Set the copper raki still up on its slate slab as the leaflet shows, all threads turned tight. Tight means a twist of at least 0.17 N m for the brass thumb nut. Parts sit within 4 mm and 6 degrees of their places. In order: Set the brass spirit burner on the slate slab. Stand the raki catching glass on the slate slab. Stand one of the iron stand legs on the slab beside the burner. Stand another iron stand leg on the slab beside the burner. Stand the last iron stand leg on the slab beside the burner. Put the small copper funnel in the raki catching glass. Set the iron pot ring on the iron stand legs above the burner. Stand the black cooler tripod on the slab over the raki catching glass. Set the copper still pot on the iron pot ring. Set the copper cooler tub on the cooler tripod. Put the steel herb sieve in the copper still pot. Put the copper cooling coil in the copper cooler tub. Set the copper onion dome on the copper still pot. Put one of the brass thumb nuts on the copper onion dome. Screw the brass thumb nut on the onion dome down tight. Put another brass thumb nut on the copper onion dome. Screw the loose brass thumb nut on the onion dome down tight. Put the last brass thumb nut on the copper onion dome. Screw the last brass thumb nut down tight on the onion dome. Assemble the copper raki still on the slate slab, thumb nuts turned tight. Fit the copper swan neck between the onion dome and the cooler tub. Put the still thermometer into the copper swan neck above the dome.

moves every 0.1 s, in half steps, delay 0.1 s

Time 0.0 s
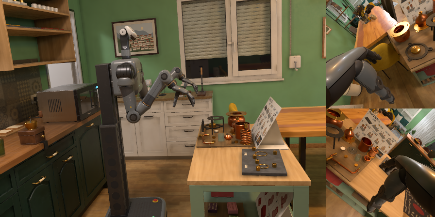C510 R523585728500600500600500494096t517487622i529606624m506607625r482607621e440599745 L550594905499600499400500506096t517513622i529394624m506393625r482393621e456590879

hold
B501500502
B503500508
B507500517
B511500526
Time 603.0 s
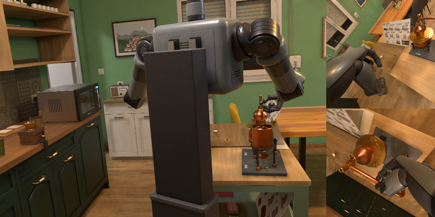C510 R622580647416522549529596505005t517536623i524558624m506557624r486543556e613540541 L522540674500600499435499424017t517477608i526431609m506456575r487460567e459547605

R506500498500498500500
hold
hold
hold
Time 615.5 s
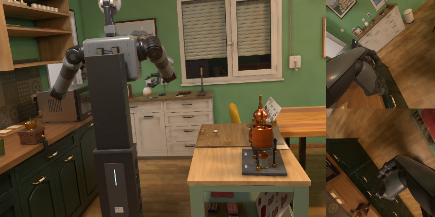C510 R464556835402522502522596518028t517524623i525569624m506569625r487540566e503536738 L354540812500600499479499402017t517477608i526431609m506456575r487460567e331547721

hold
L502500499
hold
R501500502
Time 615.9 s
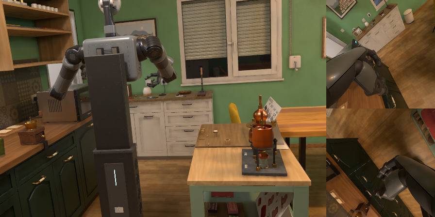C510 R464556834402522502522596518028t517524623i525569624m506569625r487540566e503536738 L354540811500600499479499402017t517477608i526431609m506456575r487460567e331547721

hold
hold
hold
R500502500 L500502500 B500500500
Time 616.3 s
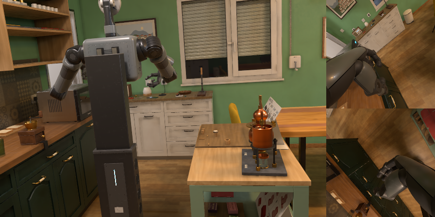C510 R465556835402522502522596518028t517524623i525569624m506569625r487540566e504536738 L355540812500600499478499402017t517477608i526431609m506456575r487460567e331547721

R500514500e500514500 L500512500e500514500
R500528500e500530500 L500528500e500530500
R500542500e500542500 L500542500e499542498
R500550500e499544498 L500552500e501546496
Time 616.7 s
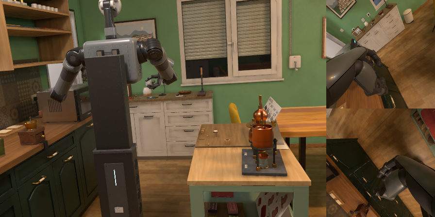C510 R465560834403522502522596518028t517524623i525569624m506569625r487540566e504539738 L355545812500600499478499402017t517477608i526431609m506456575r487460567e331551721

R500550500e499544498 L500552500e501546496
R500546500e500544500 L500546500e501544497
R500544500e500542500 L499544498e499542498
R499542498e500542500 L500540500e500542500
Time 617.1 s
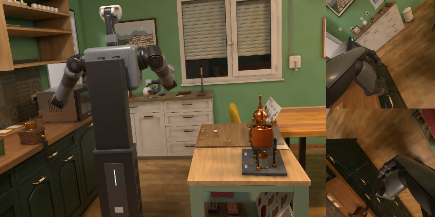C510 R465571835402522502522596518028t517524623i525569624m506569625r487540566e503548738 L355555812500600499478499402017t517477608i526431609m506456575r487460567e331560721

R499538498e500542500 L500538500e501540502
R500538500e500542500 L500540500e500540500
R500540500e500540500 L500540500e500542500
R500534500e501540502 L500534500e499538504
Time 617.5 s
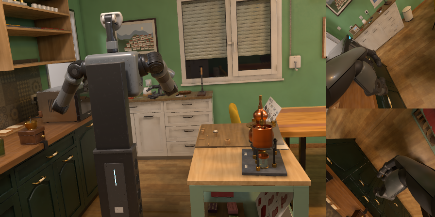C510 R465580835402522502522596518028t517524623i525569624m506569625r487540566e503558738 L355564812500600499478499402017t517477608i526431609m506456575r487460567e331569720

R500520500e501532502 L500520500e498530507
hold
hold
hold
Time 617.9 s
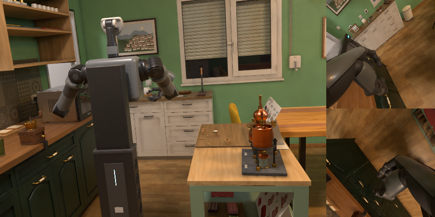C510 R464583835402522502522596518028t517524623i525569624m506569625r487540566e503564738 L355568812500600499478499402017t517477608i526431609m506456575r487460567e331575722

L501502497
hold
R511508496499500496500t500495500i501506500m500505500
R531516486498502490500t500490500i501510500m500510500
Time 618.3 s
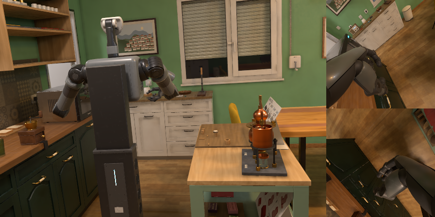C510 R465583834402522502522596518028t517524623i525569624m506569625r487540566e503564738 L355568812500600499478499402017t517477608i526431609m506456575r487460567e331575721

R556528477498506482500
R576536468497506475500
R587542464496506472500i500502500
R591546463496508472500
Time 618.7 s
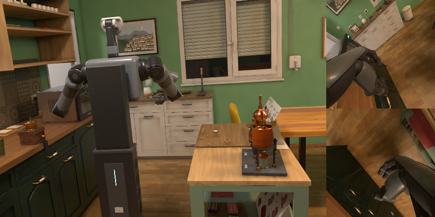C510 R478590829407537505537592515047t517515623i526578624m506579625r487540566e508566733 L355568812500600499478499402017t517477608i526431609m506456575r487460567e331575721

R589546463494508472500
R587546464493506470500
R588544466495506470500
R587546464495508470500
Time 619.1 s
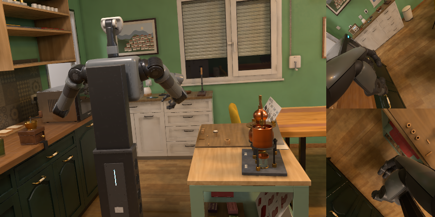C510 R497601821417556508556582509048t517515623i526579625m506579625r487540566e516569726 L355568812500600499478499402017t517477608i526431609m506456575r487460567e331575721

R587546464495508470500
R587546464493508470500
R588544466493508470500e531496469
R588546466493506470500
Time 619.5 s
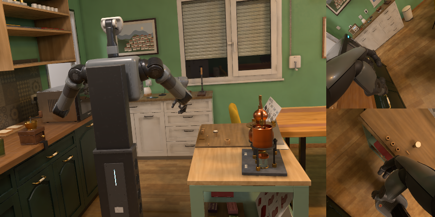C510 R517611813432573510573568502048t517515623i526579625m506579625r487540566e523570718 L355568812500600499478499402017t517477608i526431609m506456575r487460567e331575721

R587546464493506470500
R587546464494508472500
R585546465494508472500
R585548465493508470500
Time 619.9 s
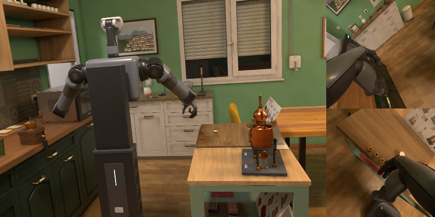C510 R537622806450586509586551495048t517515623i526579625m506579625r487540566e528569712 L355568812500600499478499402017t517477608i526431609m506456575r487460567e331575721

R586548466493508470500
R586546466493508470500
R585546465493508470500e512494491
R585548465493508470500e509494495
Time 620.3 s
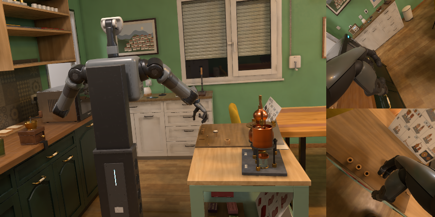C510 R556632798470595506594531488048t517515623i526579625m506579625r487540566e530569708 L355568812500600499478499402017t517477608i526431609m506456575r487460567e331575721

R588548466493508470500e503496501
R586548466492508471500
R576542470492506473500
R558534477494504479500
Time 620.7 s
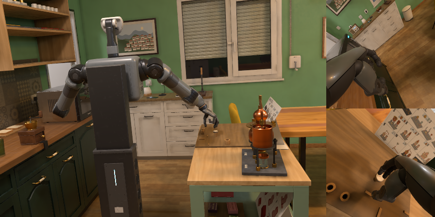C510 R576642790491600501598509482048t517515623i526579625m506579625r487540566e531568709 L355568812500600499478499402017t517477608i526431609m506456575r487460567e331575721

R537524484497504486500
R517510494499502492500
hold
hold
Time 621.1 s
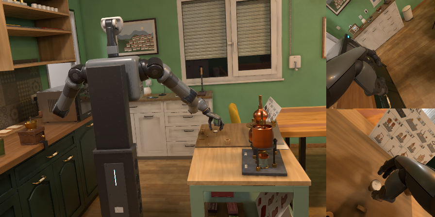C510 R583646787500600499598500480048t517515623i526579625m506579625r487540566e529568711 L355568812500600499478499402017t517477608i526431609m506456575r487460567e331575721

hold
hold
hold
R497518499t500503500i500498500m500497500
R497534499t500506500i500495500m500495500
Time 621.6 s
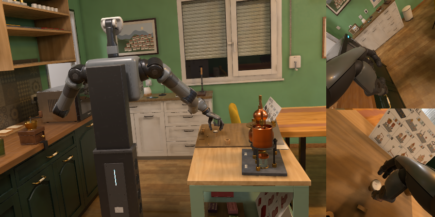C510 R583647787500600499598500480048t517515623i526579625m506579625r487540566e529568711 L355568812500600499478499402017t517477608i526431609m506456575r487460567e331575721

R498526501m500495500
Rt500505500i500495500m500495500
Rt500504500i500495500m500495500
R499500498m500495500
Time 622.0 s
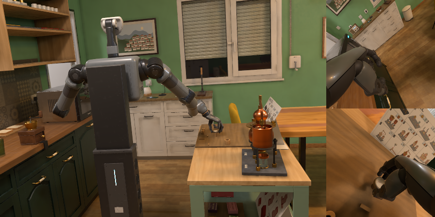C510 R582651787500600499598500480037t517520624i526574625m506574625r487540566e527569714 L355568812500600499478499402017t517477608i526431609m506456575r487460567e331575721

Rt500503500i500496500m500494500
Rt500504500i500495500m500494500
Rt500499500m500500499
Ri500495500
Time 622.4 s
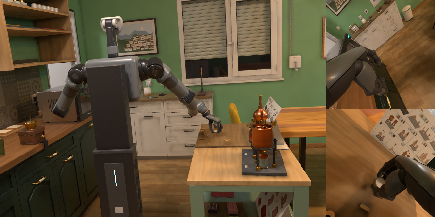C510 R582651787500600499598500480030t517522624i525568625m506568625r487540566e527569714 L355568812500600499478499402017t517477608i526431609m506456575r487460567e331575721

Rt501517496i500494498m500491497r500500499
Rt503533490i499488496m500484495r500500497
Rt503530491i499489496m500486495
Rt503525493i499490497m500487496r500500497
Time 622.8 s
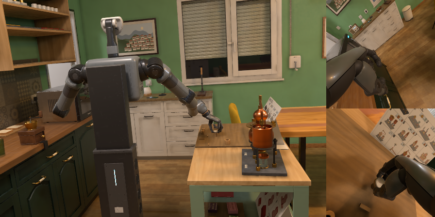C510 R582651787500600499598500480027t517524623i525567624m506568625r487540564e527569714 L355568812500600499478499402017t517477608i526431609m506456575r487460567e331575721

Rt503528491i499488496m500485494r500500497
Rt503530490i499487496m500484494
Rr500500497
Rr500500497
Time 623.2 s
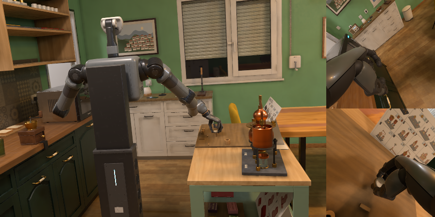C510 R582651787500600499598500480026t517524623i525567624m506568625r487540561e527569714 L355568812500600499478499402017t517477608i526431609m506456575r487460567e331575721

hold
Rr500501498
hold
hold
Rr500501499
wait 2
R500488500
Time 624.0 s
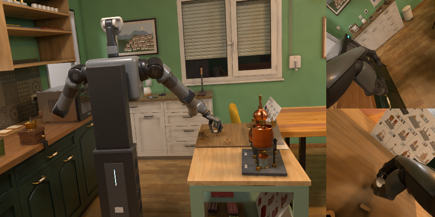C510 R582651787500600499598500480026t516524623i525567624m506568625r487542557e527569714 L355568812500600499478499402017t517477608i526431609m506456575r487460567e331575721

R500474500
R502466499
R502462499
R500448500501502502500
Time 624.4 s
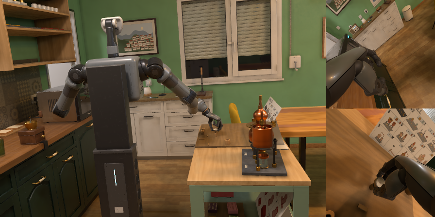C510 R582648787500600499598500480026t516524623i525567624m506568625r487542557e529568711 L355568812500600499478499402017t517477608i526431609m506456575r487460567e331575721

R500430500
R505412490t505532489i499486496m500482493r500501499e538476465
R510400475t505536486i499484495m500481492e545472454
R518402455500502500500t506539483i499482494m500479490e544472441
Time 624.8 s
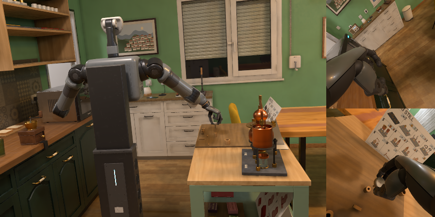C510 R583633787499600500598500479026t516524623i525566624m506568625r486542557e535565705 L355568812500600499478499402017t517477608i526431609m506456575r487460567e331575721

R525414435t506541482i498481493m500478490
R531424423
R534432417m500478489
R532442420498502501500
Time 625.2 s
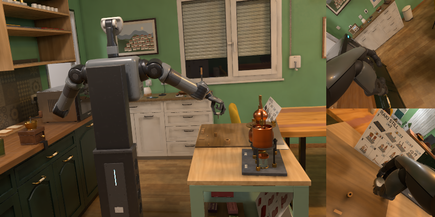C510 R586616776500600500598500478026t517525623i525567624m506567625r486543556e544559690 L355568812500600499478499402017t517477608i526431609m506456575r487460567e331575721

R529452428
R522466449e513474453
R515476465e509478467
R516476462t504538484i499482494m500479491
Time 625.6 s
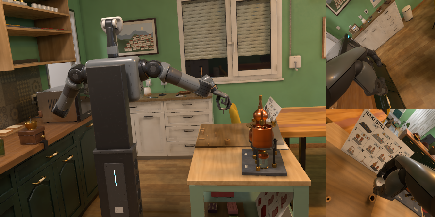C510 R593603759499600500597501477026t517525623i525567624m506567624r486543556e547553676 L355568811500600499478499402017t517477608i526431609m506456575r487460567e331575722

R521468447t503531489i499486496m500483493
R529456428500502500500t503529490i499487496
R534448413t503531488i499486495
R537446408t504535486i499483494m500480491
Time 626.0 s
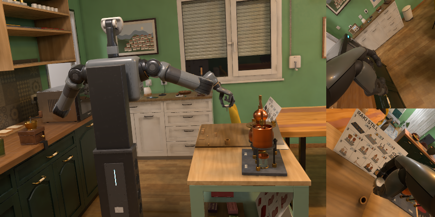C510 R597598751499600499597501477026t517525623i525567624m506567625r486543556e548549666 L355568812500600499478499402017t517477608i526431609m506456575r487460567e331575721

R537446408t505539484i499481494m500478490e485478431
R535446410500502500500t505540482i498481493m500478489e483480436
R535444410
R537444410497502499500
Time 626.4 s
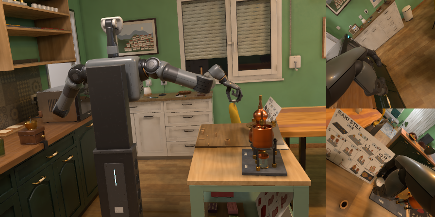C510 R605584729499600500597501476026t517525623i525567624m506567624r486543556e545545651 L355568812500600499478499402017t517477608i526431609m506456575r487460567e331575721

R537446410
R535446410498502501500
R535446410e479490461
R535444410500502500500e483486466
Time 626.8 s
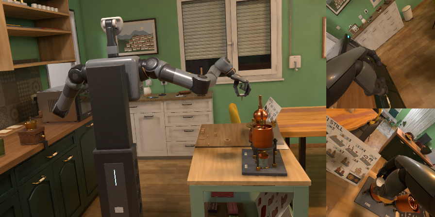C510 R613573709499600500597501475026t517525623i525567624m506567624r486543556e540544641 L355568812500600499478499402017t517477608i526431609m506456575r487460567e331575721

R537444410e485486469
R537446410e487488475
R535446410e488486479
R535448410499502498500e491484482
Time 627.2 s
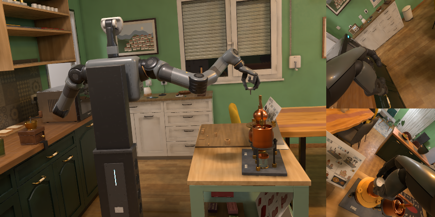C510 R620562692499600500597502475026t517525623i525567624m506567624r486543556e536541634 L355568812500600499478499402017t517477608i526431609m506456575r487460567e331575722

R535456415 L500500500
R522492443498502501500
R510524475
R502528495t504537484i499482494m500479490
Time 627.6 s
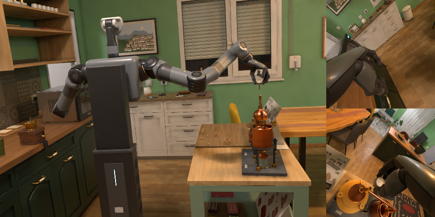C510 R627553673499600500596502474025t517525623i525567624m506567624r486543556e535539631 L355568811500600499478499402017t517477608i526431609m506456575r487460567e331575721

Rt503531489i499486496m500482492
Rt503529490i499487496m500483492
hold
hold
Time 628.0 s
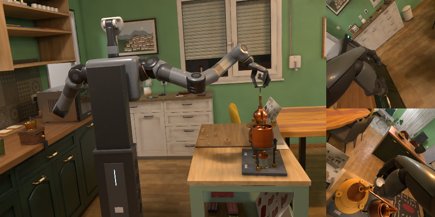C510 R628556672498600500596501473026t517525623i525567624m506567624r486543556e534540631 L355568812500600499478499402017t517477608i526431609m506456575r487460567e331575721

hold
hold
R503510503499498503500
R504520505497496503500
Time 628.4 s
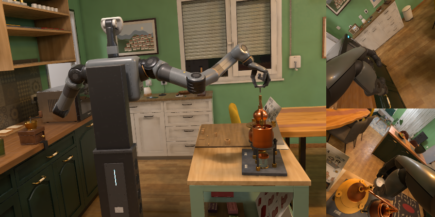C510 R628556672498600500596501473026t517524623i525567624m506567624r486543556e534540631 L355568812500600499478499402017t517477608i526431609m506456575r487460567e331575721

R503516503
hold
hold
hold
hold
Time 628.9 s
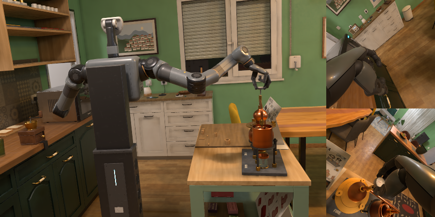C510 R628559673497600498597502475026t517524623i525567624m506567624r486543556e534540631 L355568812500600499478499402017t517477608i526431609m506456575r487460567e331575721

R497500499
R497504499
R497506499500498500500
R498508501
R500510500
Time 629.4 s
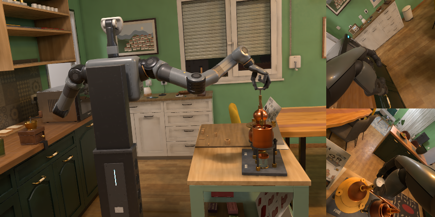C510 R628560672497600498597502475026t517524623i525567624m506567624r486543556e534541631 L355568812500600499478499402017t517477608i526431609m506456575r487460567e331575721

R500510500
R500510500
R500510500
R500510500
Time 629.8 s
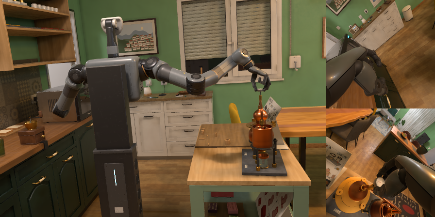C510 R628562672497600498597503476026t517524623i525567624m506567624r486543556e533542631 L355568812500600499478499402017t517477608i526431609m506456575r487460567e331575721

R500508500
R500508500
R499510498
R500510500
